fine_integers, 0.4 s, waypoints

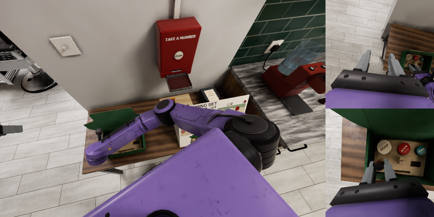R 421 133 108, 42 -5 -91, -10 -100 0, 27. L 572 385 365, 40 -14 -91, -34 -94 0, 50. Base. Head -32 60. Camera 107 -35 830, 43 -27 -86, -53 -85 0
42131,13293,10770,30392,-1499,6736,2660,57175,38505,36543,29511,-5190,6527,5021,0,0,0,-5582,10408

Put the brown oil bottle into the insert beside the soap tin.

42859,13233,5384,30439,-1472,6796,0,57141,38501,36521,29508,-5192,6528,5021,4,0,-2,-5555,10405
